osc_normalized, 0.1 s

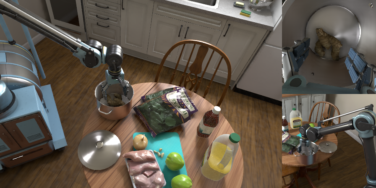R 542 602 84, 1 0 -100, -12 -99 0, 100. Camera 1212 343 888, -57 36 -74, 45 89 9

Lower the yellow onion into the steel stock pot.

[0.016, 0.001, 0.144, 0.000, 0.000, 0.000, -0.67]
